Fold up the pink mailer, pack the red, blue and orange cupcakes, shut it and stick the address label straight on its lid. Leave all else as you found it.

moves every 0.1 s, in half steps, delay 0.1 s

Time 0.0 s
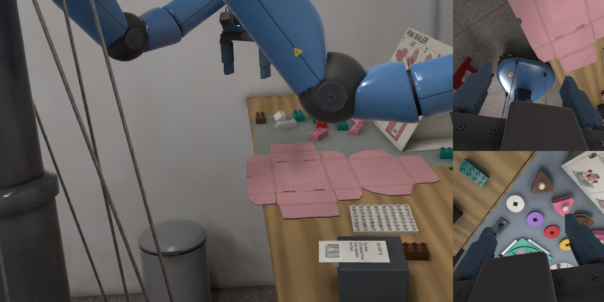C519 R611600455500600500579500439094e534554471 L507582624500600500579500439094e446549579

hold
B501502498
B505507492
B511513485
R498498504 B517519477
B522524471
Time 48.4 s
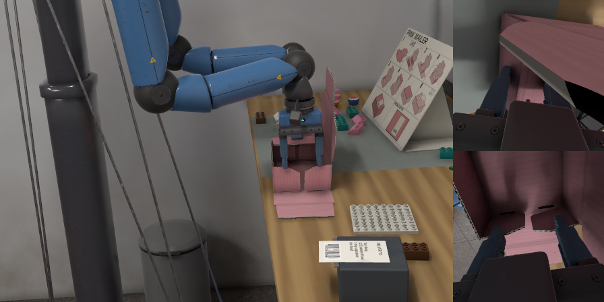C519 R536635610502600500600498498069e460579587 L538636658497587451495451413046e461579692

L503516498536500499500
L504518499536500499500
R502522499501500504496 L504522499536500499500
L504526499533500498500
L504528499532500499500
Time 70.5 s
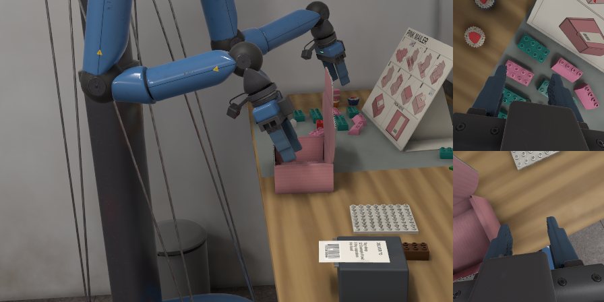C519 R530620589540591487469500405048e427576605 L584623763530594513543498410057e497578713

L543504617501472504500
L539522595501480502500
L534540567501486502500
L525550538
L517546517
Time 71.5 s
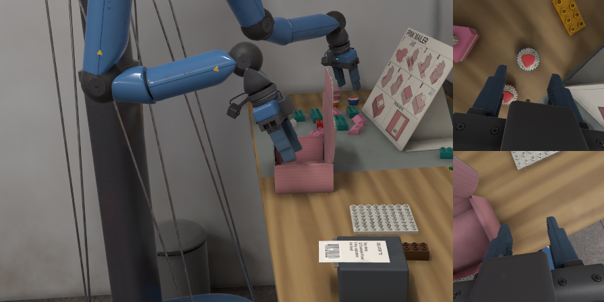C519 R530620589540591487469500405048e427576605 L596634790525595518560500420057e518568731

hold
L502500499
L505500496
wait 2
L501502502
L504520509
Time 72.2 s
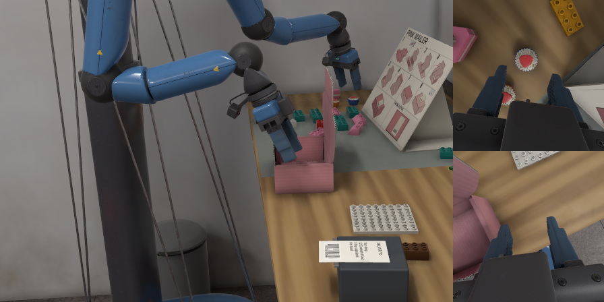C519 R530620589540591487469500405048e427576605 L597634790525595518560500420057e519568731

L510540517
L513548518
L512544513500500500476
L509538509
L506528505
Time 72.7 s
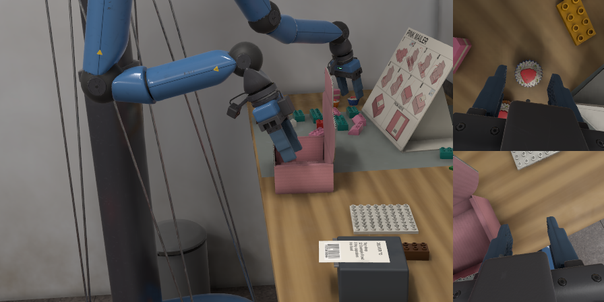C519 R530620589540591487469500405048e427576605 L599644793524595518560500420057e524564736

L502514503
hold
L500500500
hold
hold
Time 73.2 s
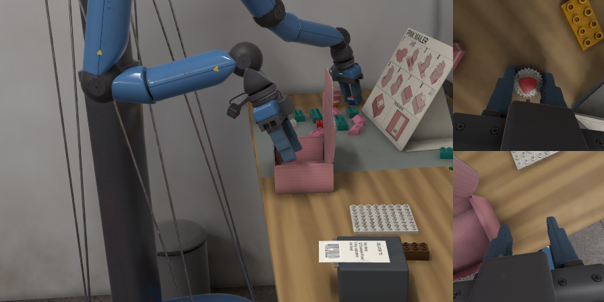C519 R530620589540591487469500405048e427576605 L600648794524595518560500420038e527561739

L500500500500500500495
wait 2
L494476495
L487450489
L479428485
L476412480
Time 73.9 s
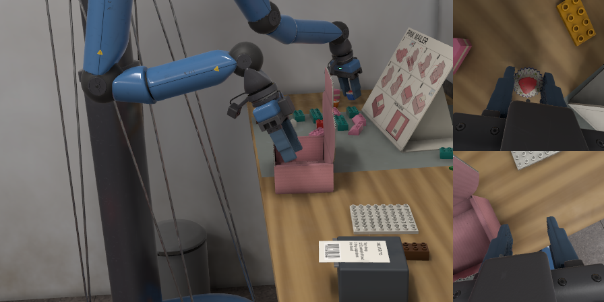C519 R530620589540591487469500405048e427576605 L598641793525595518560500420037e523564736

L469412464500502500500
L462426444500506500500
L452456416500510500500
L447484393498514501500
L444498382498518501500
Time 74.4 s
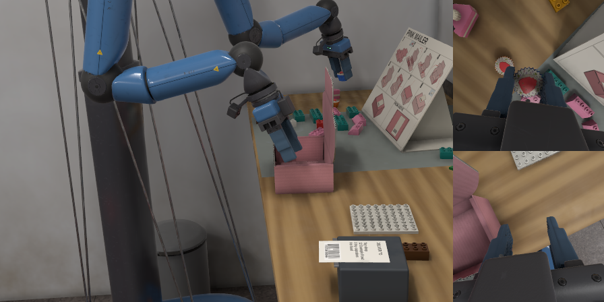C519 R530620589540591487469500405048e427576605 L588623777526595518555500417037e509574723

L445500380498518501500
L443502378498518501500
L445502380500518500500
L443502381500518500500
L443502381498516501500
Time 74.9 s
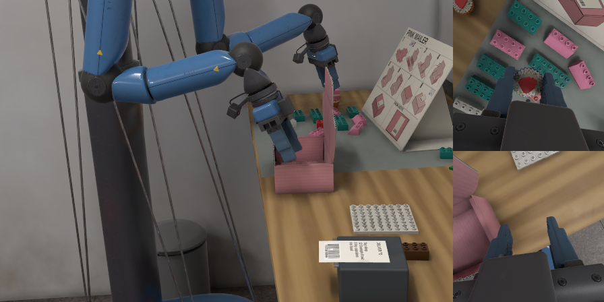C519 R530620589540591487469500405048e427576605 L573623744528595513541501409037e486579706

L445502380498516501500
L445500380497518500500
L442500379497518500500
L443502381498518501500
L445502380498518501500
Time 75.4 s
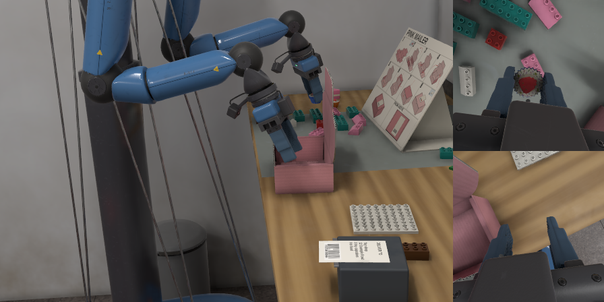C519 R530620589540591487469500405048e427576605 L557623711530595509526501403037e462577704

L445500380497518500500
L443500381497518500500
L443502381498518501500
L445502380498518501500
L445502380498518501500
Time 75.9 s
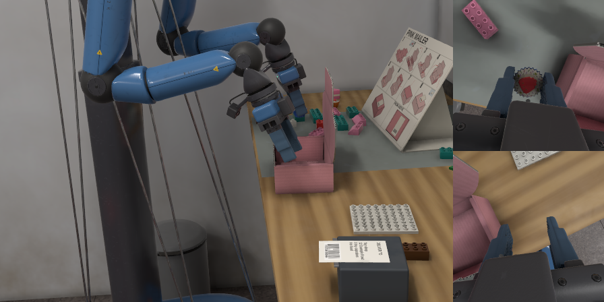C519 R530620589540591487469500405048e427576605 L542623679531595504510501400037e458574721

L445502380498518501500
L448506384498516501500
L468528412500512503500
L490554443498508504500
L507564473
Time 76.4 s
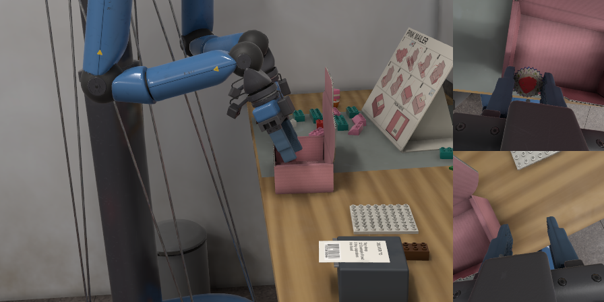C519 R530620589540591487469500405048e427576605 L531627651531595500496501400037e475577722

L517564493
L522564499
L519560499
L513546498
L509528499
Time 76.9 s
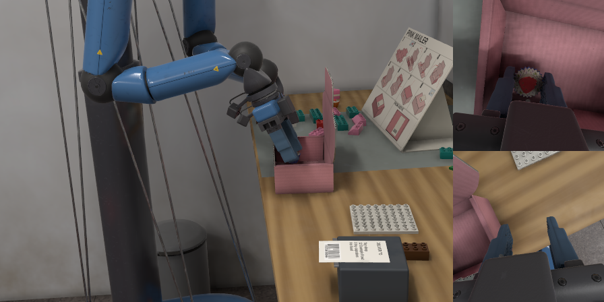C519 R530620589540591487469500405048e427576605 L535645649530595499495500400037e476578718

L504514499
hold
hold
hold
hold
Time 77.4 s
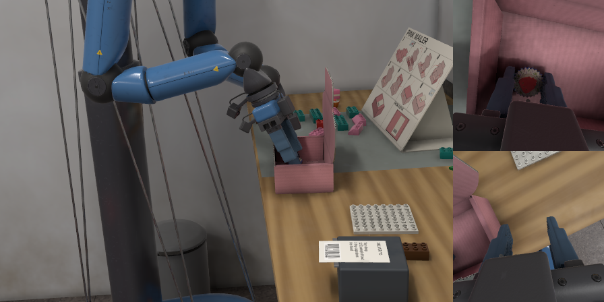C519 R530620589540591487469500405048e427576605 L536647648530595498495500400037e477578716

hold
L498498501
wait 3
L500500500500500500511
hold
hold
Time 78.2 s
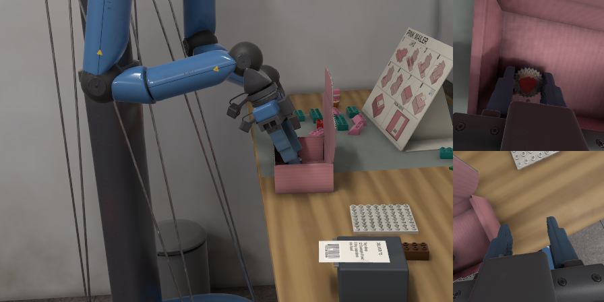C519 R530620589540591487469500405048e427576605 L536647649530595498495500400037e477578717

hold
hold
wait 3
R506500481501504502508 L493476500
R511502457501506502500 L483450500
R519502434502510503500 L476428500
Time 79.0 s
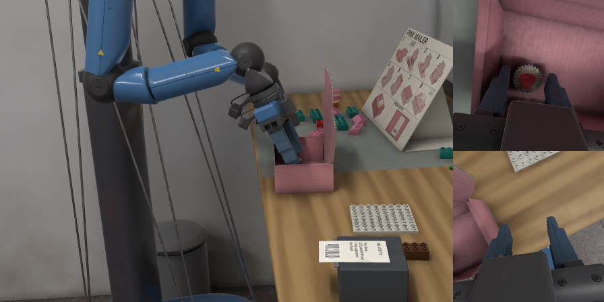C519 R531621586540591487467501405048e429577606 L535644649530595498495500400048e476578717

R524502418502514506500 L475416506502500499509
R528504403502516506500 L486418528502496499500
R531506393502516506500 L504428554500492500500
R531504389502518506500 L530456585500486500500
R531504389502518506500 L550484607501482502500
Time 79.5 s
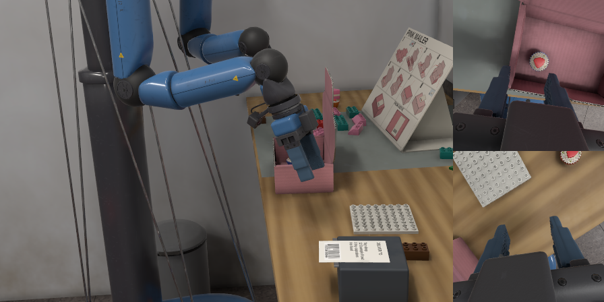C519 R539622557532593484453501412056e450579603 L534623660531595500501499400058e470576725

R530506392503518508500 L557496616501480502500
R531510396502516506500 L559498618502480499500
R528528420501512504500 L559498618502480499500
R522546449500508503500 L560498620502480499500
R517550473 L558498621502480499500
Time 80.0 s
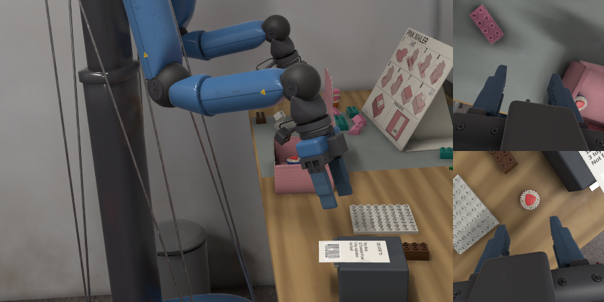C519 R547629534526595483443501418056e467577591 L549622692529595505519499402057e457575714

R513542488 L558498621502480499500
R509524499 L557498622502480499500
R502508503 L552498623503480498500
L548500624504480499500
L542500625503480500500
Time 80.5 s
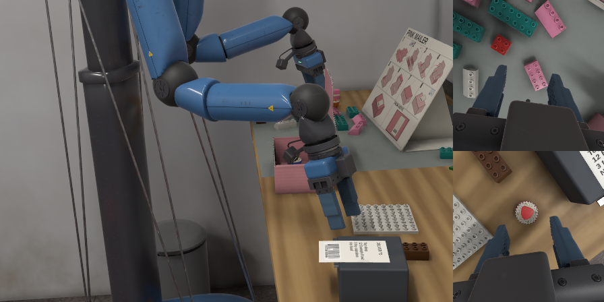C519 R549635532526595482442501418056e469576589 L563621721529595510535499406057e466577703

L537500629502480499500
L532502630502478499500
L528504630503478500500
L524504631501480502500
L524504631500480500500
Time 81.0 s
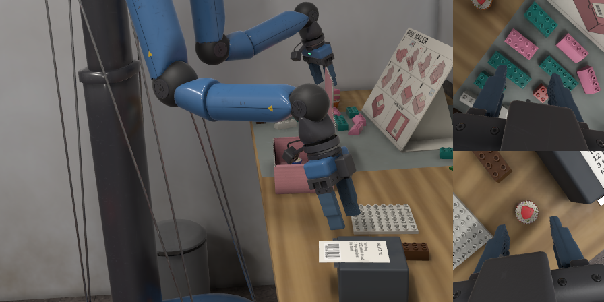C519 R549635532526595482442501418056e469576589 L572622760526595516554500416057e490579709

L524508628502480499500
L523524607503484500500
L522542578503488500500
L518552546
L514548522
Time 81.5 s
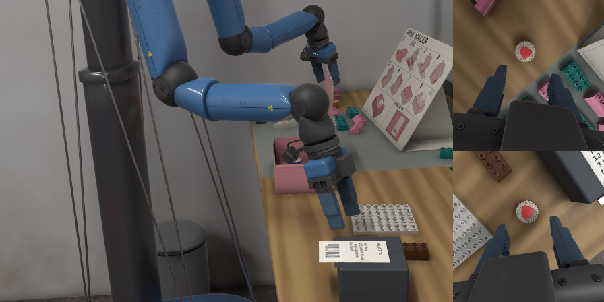C519 R549635532526595482442501418056e469576589 L578629784524595519564500423057e502576720

L507528507
L501510502
hold
hold
hold
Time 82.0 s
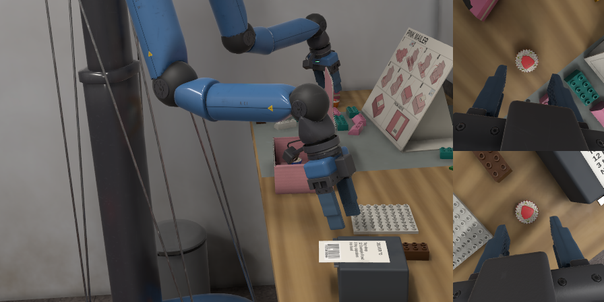C519 R549635532526595482442501418056e469576589 L579634785524595520564500423057e504575722

hold
R502500499
R502500496 L503500500
hold
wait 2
R506520498 L503520508
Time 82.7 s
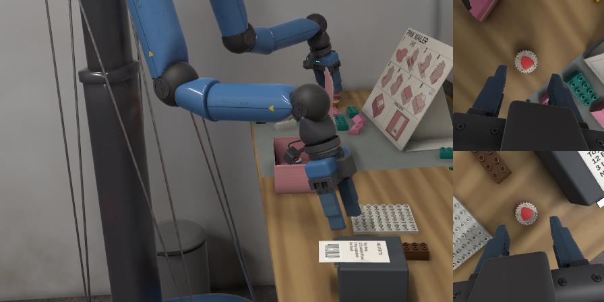C519 R549635532526595482442501418056e469576589 L579635785524595520564500423057e504575722

R512542496 L508540514
R514548495 L511548515
R514544492500500500477 L511546512500500500476
R510538493 L509538509
R506528495 L506526505
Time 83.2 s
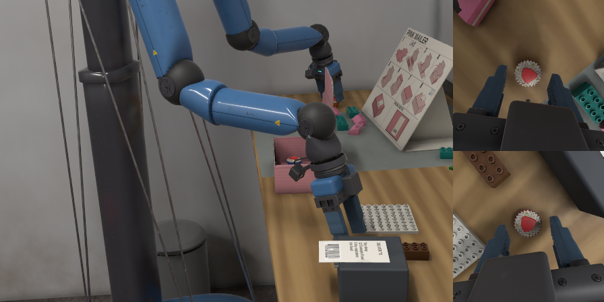C519 R552645531526595483442500418056e473575587 L582645788523595520564500423057e508574726

R503514498 L502514503
hold
hold
R498506501501500502495
hold
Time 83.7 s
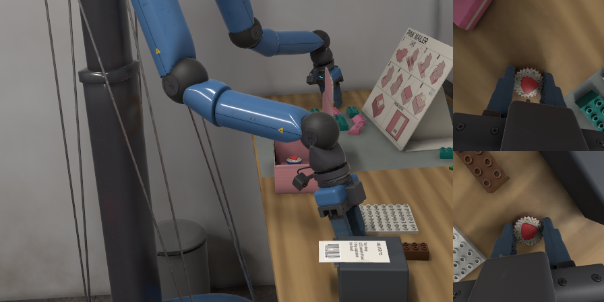C519 R553648530526595482442501418037e474574585 L582648789524595520564500423037e510573727

L500500497500500500496
hold
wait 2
R492484503 L495476496
R486462508 L489448491
R484436512 L482426486
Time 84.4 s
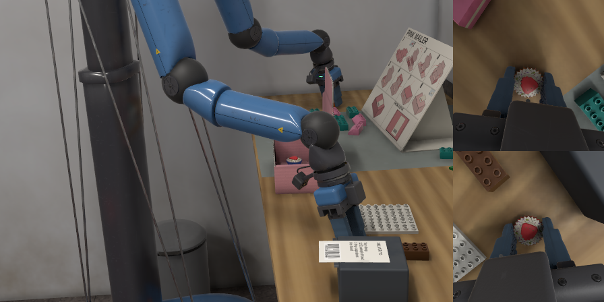C519 R552647530526595483442501418037e474575586 L582646789524595520564500423037e508573726

R477420516 L476414478
R472414526500498500500 L470414462498502501500
R470420537500494500500 L468426442498506501500
R464446563500482500500 L468456412500512500500
R457474591501472502500 L468484385500516500500
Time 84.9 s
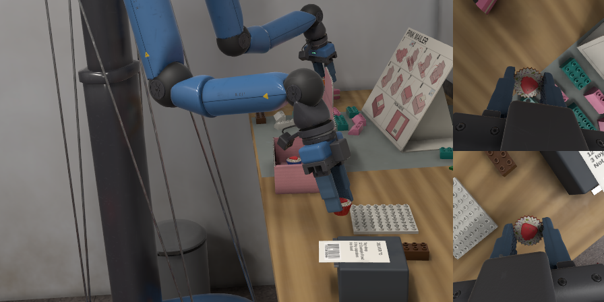C519 R546626536526595483444501417037e465577592 L575625780524595519562500422037e499577718

R453488608501466502500 L467498373498518501500
R452492611500464500500 L464500373498518501500
R452496611500464500500 L464502373499518498500
R454496610500464500500 L466502371499520498500
R458496599502466499500 L466502371498520501500
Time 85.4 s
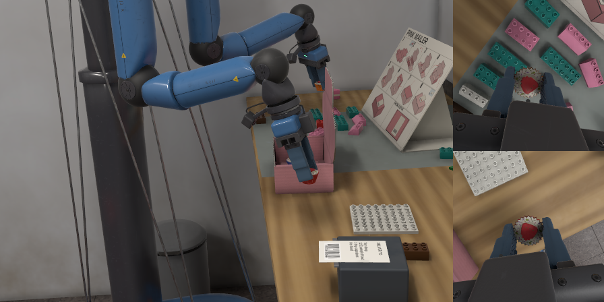C519 R533622564530595491471500404037e446579605 L566623746527595516549501413037e479579703

R463498586503472500500 L466502371498518501500
R474500566503478500500 L466502371497518500500
R483500545500484500500 L466502371497520500500
R492498523 L466502371498520501500
L467502373498518501500
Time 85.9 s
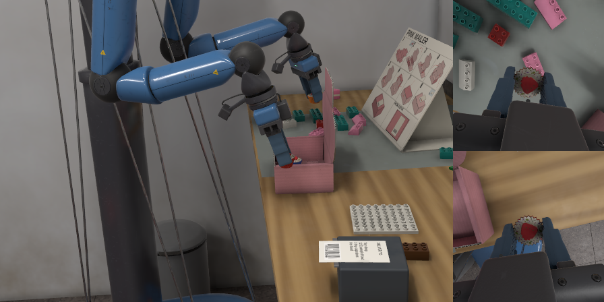C519 R525621584531595498494500400037e431577609 L557623711529595511533501406037e460576705

R500500500503500500500 L467502373497518500500
R500500500 L466502371497520500500
R500500500500500500500 L466500371498520501500
L468500370498518501500
L466502371498518501500
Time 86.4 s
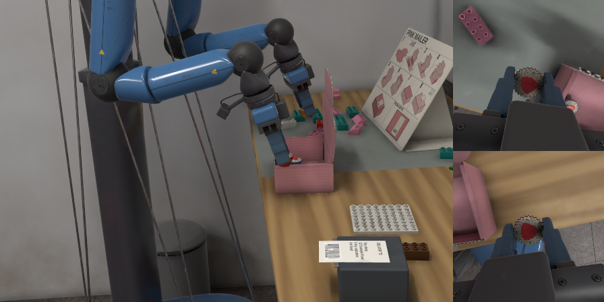C519 R524621585531595499495500400037e430577609 L548623676531595506516501401037e465576719

L465502370498518501500
L466502371498518501500
L471506378498518501500
L485528407500514503500
L500552443498510501500
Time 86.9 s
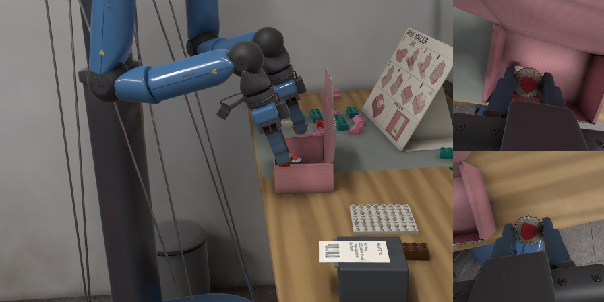C519 R524621585531595499495500400037e430577609 L539623642532595501500501400037e481579710

L512564472
L519566491
L522564499498500501500
L519560499
L514546499
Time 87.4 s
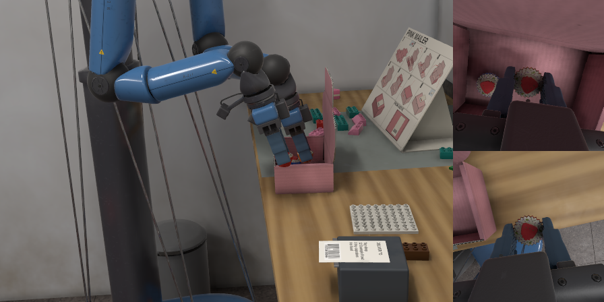C519 R524621585531595499495500400037e430577609 L542640634531595499495500400037e484579704

L510530500
L504514499
hold
hold
hold
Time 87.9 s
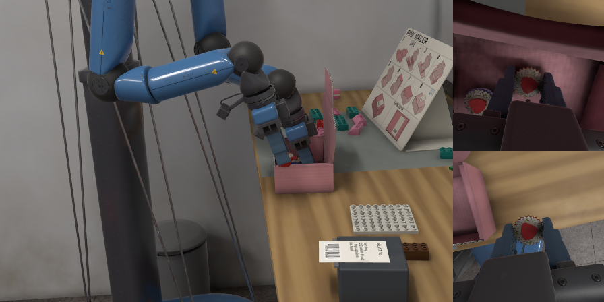C519 R524621585531595499495500400037e430577609 L545647634531595498495500400037e486579702

hold
hold
L499500498
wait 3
L500500500500500500511
hold
hold
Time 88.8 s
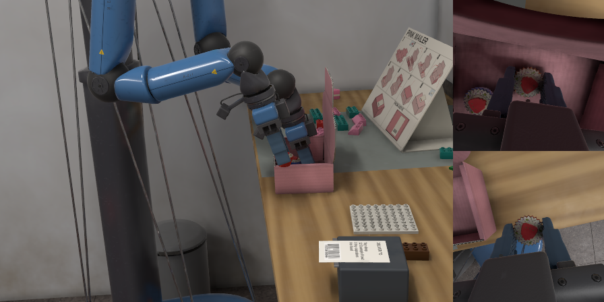C519 R524621585531595499495500400037e430577609 L545647634531595499495500400037e486579702

hold
hold
hold
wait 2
L491476501
R501500504 L484450502
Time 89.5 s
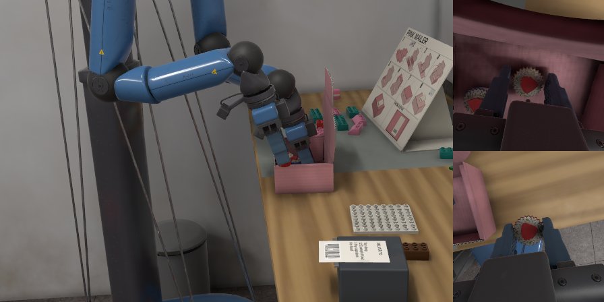C519 R524621585531595499495500400037e430577609 L544647634531595499495500400048e486579702

R500500524 L478428501
R502502550 L472416506
R505504578 L469416525
R507506601 L470426551500500497500
R507508616 L475456588500500493500
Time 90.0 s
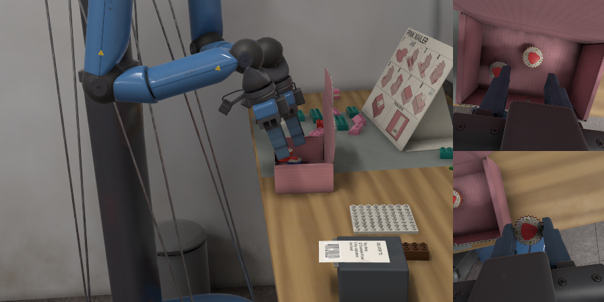C519 R525622599531595498495500400037e428577605 L537626638531595498495500400048e482579708

R509514615 L477482615501500492500
R515536585 L481494627501500492500
R522554548 L483496626499498491500
R521562519 L483496616499498491500
R521562502 L486496599501500492500
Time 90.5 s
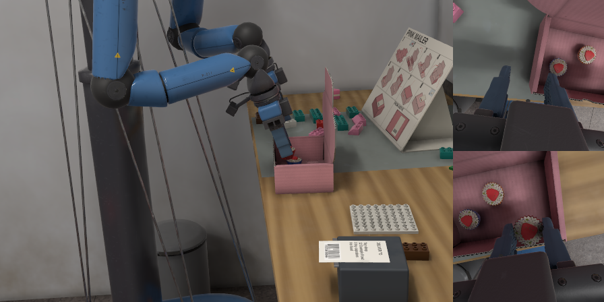C519 R529631621531595498495500400037e434578598 L531621669538592497495499400048e465573733

R519562496 L488496573503500493500
R519558496 L491498549
R514546499 L496500525
R510530500 L501500509
R504514499
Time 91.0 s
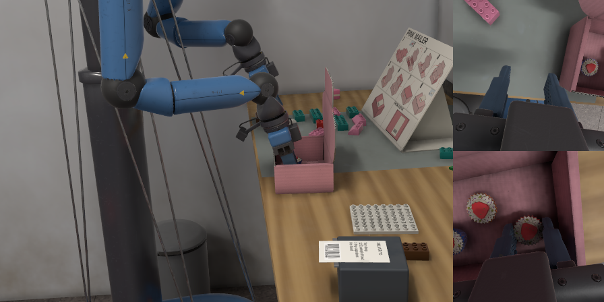C519 R534646621531595499495500400037e440579600 L529621684542591498495500400048e447564741

L500500500
hold
hold
R500502500500500500511
hold
L500500500499500498500
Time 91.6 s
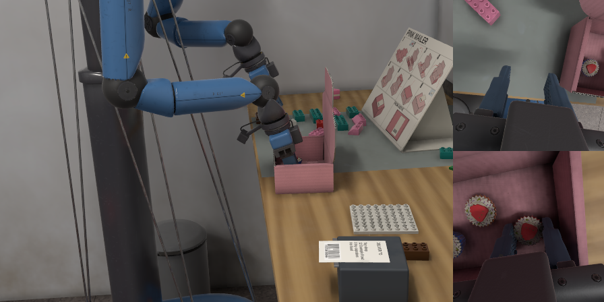C519 R534647620531595499495500400037e440579600 L529621684542591498495500400048e447564741

hold
hold
L500498500
hold
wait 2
R494484499
